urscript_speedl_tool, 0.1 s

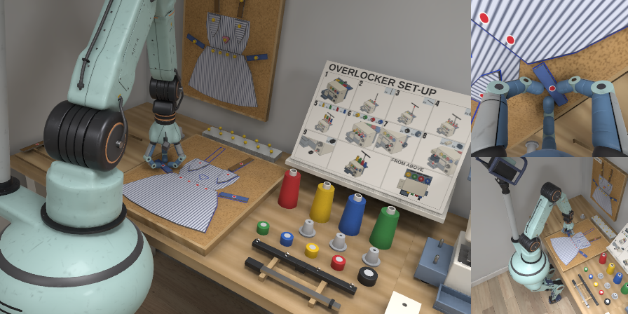R -154 666 1095, 0 100 -1, -94 0 34, 20, tips 0 -18 132, 18 10 133, -14 7 131. Base. Camera 668, 5 49 87, 100 -9 0

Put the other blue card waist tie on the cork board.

speedl(in_tool([0.000, 0.000, 0.000, 0.00, 0.00, 0.00]), a=5)
rq_move(224)
set_thumb([0.000, -0.010, -0.003])
set_index([0.039, 0.025, 0.026])
set_middle([-0.010, -0.010, 0.000])
set_base([0.000, 0.000, 0.00])
